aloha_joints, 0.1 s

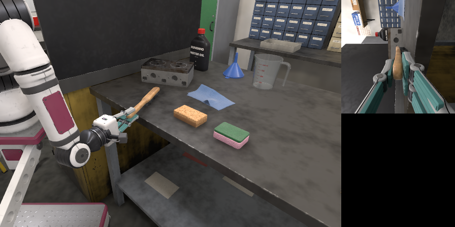R joints 134 52 6 118 79 87 102, 262 -459 891, 87 -50 -1, 0 1 -100, 13. Torso joints 316. Camera -402 -585 1281, 86 -2 -50, -2 -100 1
[2.342, 0.903, 0.106, 2.062, 1.378, 1.518, 1.772, 0.11, 0.316]

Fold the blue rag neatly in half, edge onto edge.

[2.343, 0.912, 0.108, 2.054, 1.375, 1.525, 1.770, 0.06, 0.316]
